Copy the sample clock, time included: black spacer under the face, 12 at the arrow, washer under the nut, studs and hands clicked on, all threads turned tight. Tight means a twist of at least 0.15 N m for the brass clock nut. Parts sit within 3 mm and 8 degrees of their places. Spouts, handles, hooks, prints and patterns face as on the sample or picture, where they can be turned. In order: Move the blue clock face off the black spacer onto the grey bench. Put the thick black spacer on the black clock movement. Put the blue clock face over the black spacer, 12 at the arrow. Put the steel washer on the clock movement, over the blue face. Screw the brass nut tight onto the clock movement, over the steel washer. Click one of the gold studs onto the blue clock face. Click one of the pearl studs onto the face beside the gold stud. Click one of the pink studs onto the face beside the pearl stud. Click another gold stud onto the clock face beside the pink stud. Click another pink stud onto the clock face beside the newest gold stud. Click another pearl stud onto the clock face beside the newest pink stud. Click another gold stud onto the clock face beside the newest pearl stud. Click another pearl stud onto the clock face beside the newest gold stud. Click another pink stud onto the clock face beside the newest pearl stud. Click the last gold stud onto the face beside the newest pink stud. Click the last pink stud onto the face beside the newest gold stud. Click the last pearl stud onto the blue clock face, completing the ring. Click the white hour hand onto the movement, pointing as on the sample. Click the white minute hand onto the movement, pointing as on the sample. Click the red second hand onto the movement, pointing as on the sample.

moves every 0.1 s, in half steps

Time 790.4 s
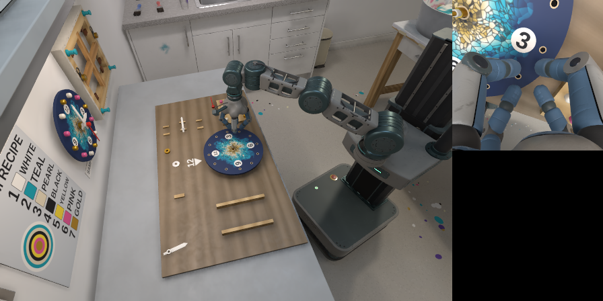C551 R498689438499600500511500599031t500475657i526500658m500525657r475500658e568633415

B567500499
B568500499
B568500499
B567500500
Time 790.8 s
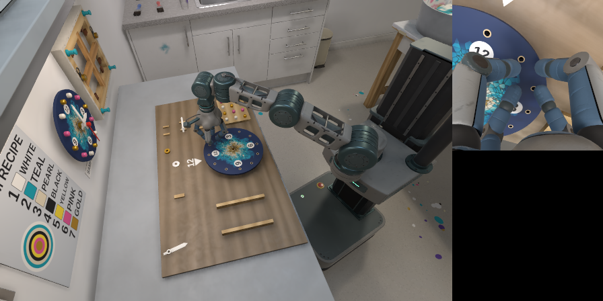C551 R475690425499600500511500599031t500475657i526500658m500525657r475500658e542633401

B565500500
B561500499
B555500499
B549500500
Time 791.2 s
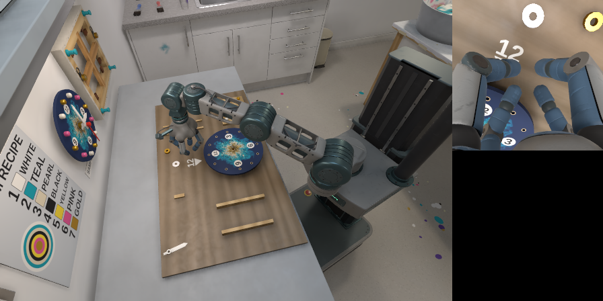C551 R449690411500600500511500599031t500475657i526500658m500525657r475500658e519633387

B541500500
B533500500
B524500500
B515500500
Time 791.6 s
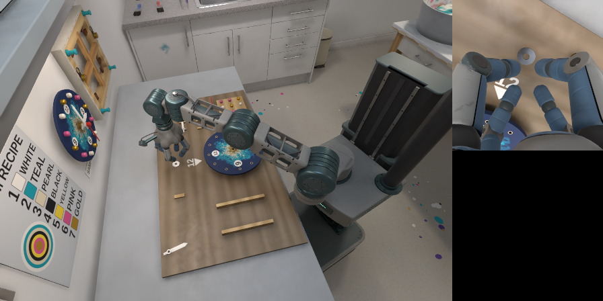C551 R438690404500600500511500599031t500475657i526500658m500525657r475500658e506633380

R502500501
hold
hold
hold
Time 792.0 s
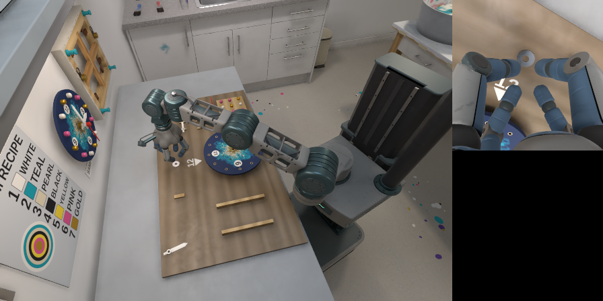C551 R437690404499600500511500599031t500475657i526500658m500525657r475500658e505633379

hold
E490503
E466511
E433522
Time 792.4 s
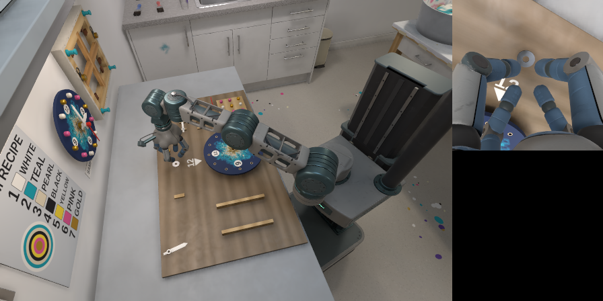C551 R437690404499600500511500599031t500475657i526500658m500525657r475500658e505633379

E402532
E382538
E379539
E395534
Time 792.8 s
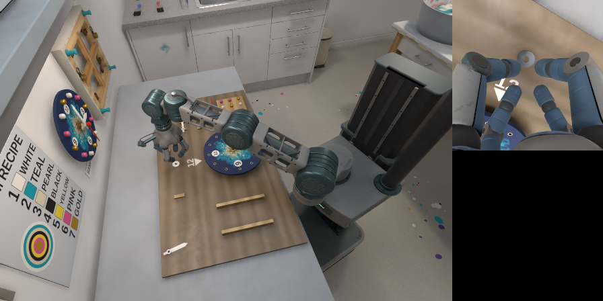C551 R437690404499600500511500599031t500475657i526500658m500525657r475500658e505633379

E426524
hold
hold
hold
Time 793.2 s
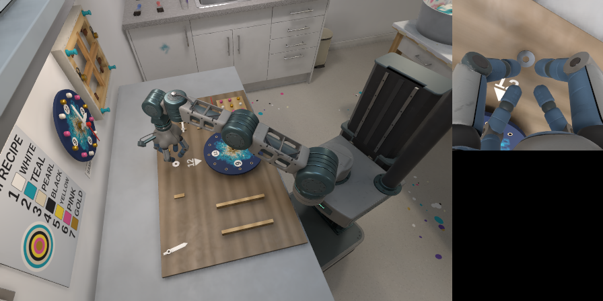C551 R437690404499600500511500599031t500475657i526500658m500525657r475500658e505633379

hold
hold
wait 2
R499518496
R496538493e496540499
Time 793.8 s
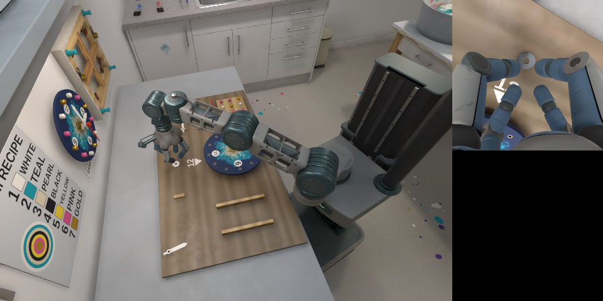C551 R437692404499600500511500599031t500475657i526500658m500525657r475500658e505634379

R496546493
R496542495
R499534496
R499528498
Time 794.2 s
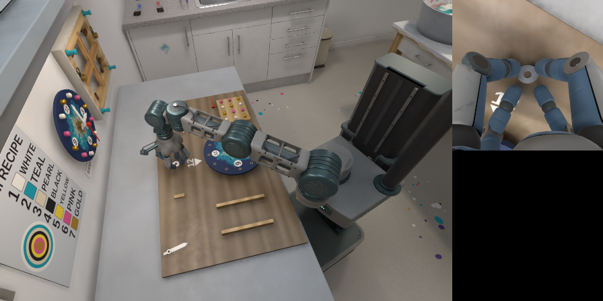C551 R437700403500600500511500599031t500475657i526500658m500525657r475500658e504643379

R500516500
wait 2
R500502500r499500500
R500500500t500505500i494500500m500495500r505500500
hold
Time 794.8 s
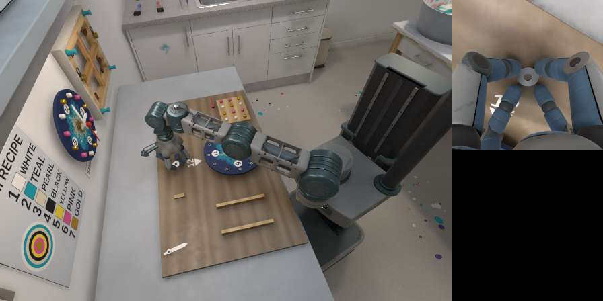C551 R437701403499600500511500599030t500476657i525500658m500524658r475500657e504645378

Rt500505500m500495500
Rt500505500i494500499m500495500r505500500
Rt500505500i494500499m500495500r505500500
Rt500505500i494500500m500495500r505500500
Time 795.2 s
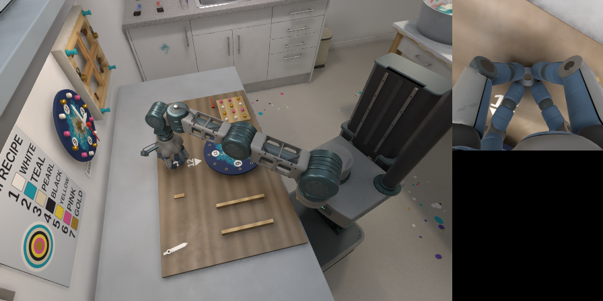C551 R437701403499600500511500599018t500482657i519500658m500519658r481500658e504645378

Rt500505500i495500500m500495500r505500500
Rt500505500i495500500m500495500r505500500
Rt500501500i499500500m500495500r506500500
Rm500499499r506500499
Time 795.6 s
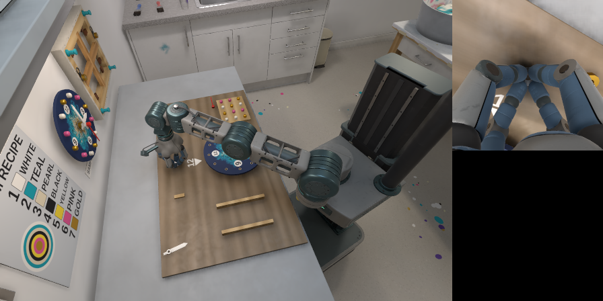C551 R437701403499600500511500599010t500486658i515500658m500515659r486500658e504644378

Rt500504498i495500497m500495497r504500497
Rt500508497i490500495m500490495r509500495
Rt500508496i488500494m500489494r510500494
Rt500508496
hold
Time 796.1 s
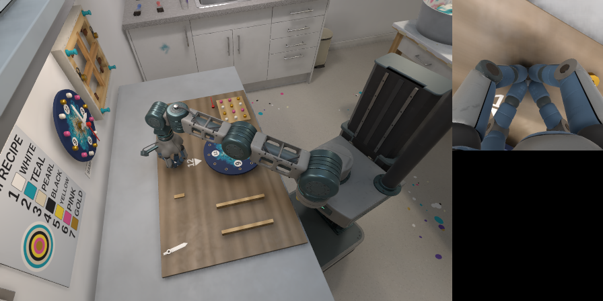C551 R437701403499600500511500599010t500486658i515500658m500515658r486500658e504644378

hold
hold
hold
hold
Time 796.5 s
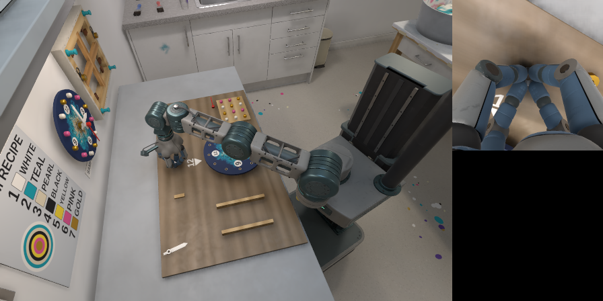C551 R437701403499600500511500599010t500486658i515500658m500515658r486500658e504645378

hold
hold
hold
R500500500
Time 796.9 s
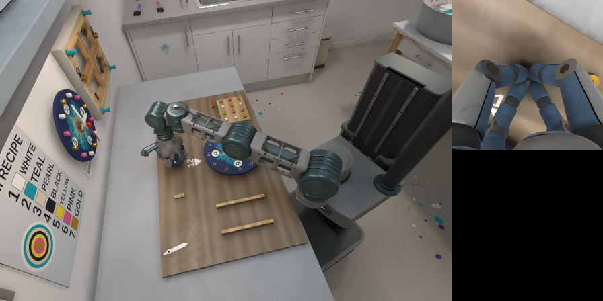C551 R437701403499600500511500599010t500486658i515500658m500515658r486500658e504645378

R501494502
R504484501
R522478504
R541476507
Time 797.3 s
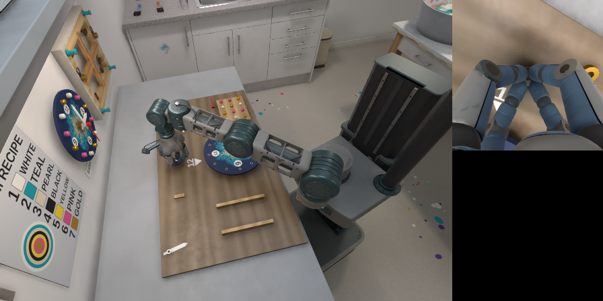C551 R438699403499600500511500599010t500486658i515500658m500515658r486500658e506642378

R565470510
R583464514
R594462517
R597462518
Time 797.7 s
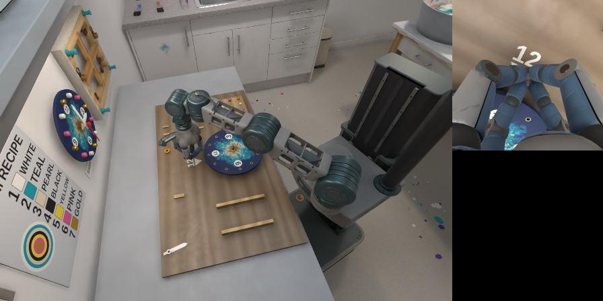C551 R457691406499600500511500599010t500486658i515500658m500515658r486500658e520634376

R599466517
R601468517
R603468516
R599468517e587480512
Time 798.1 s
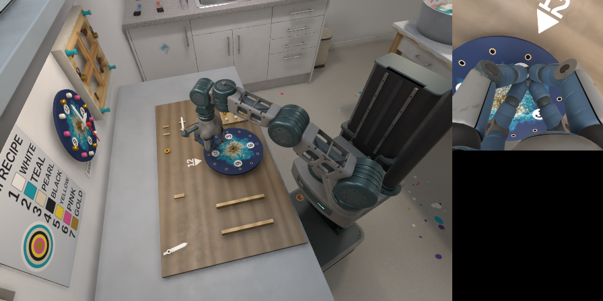C551 R478684410498600500511500599010t500486658i515500658m500515658r486500658e539627376

R590470516e580476510
R580474517e568448489
R568480512e552428477
R555482509e538438479
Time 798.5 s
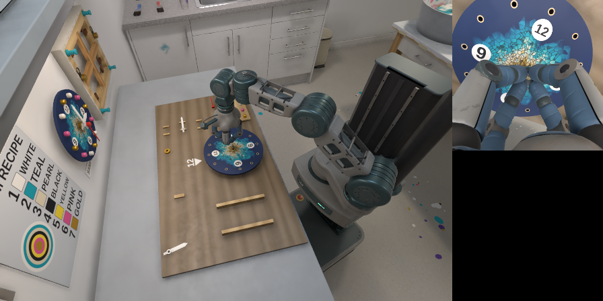C551 R494679413499600500511500599010t500486658i515500658m500515658r486500658e555617375

R535490507e521464488
R515496502e509486493
hold
hold
